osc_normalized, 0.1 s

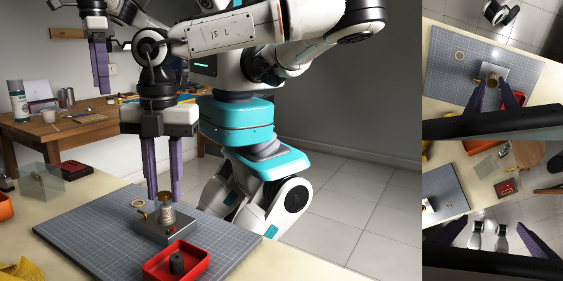R 441 20 249, 0 0 -100, 0 -100 0, 128. L 387 374 92, 0 0 -100, -80 59 0, 34. Base. Camera 527 885 364, -40 -86 -31, -91 42 -1

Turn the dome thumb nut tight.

[0.000, 0.000, 0.000, 0.000, 0.000, 0.000, -1.00, -0.001, 0.001, 0.004, 0.000, 0.002, 0.303, 1.00, 0.000, 0.000, 0.000]
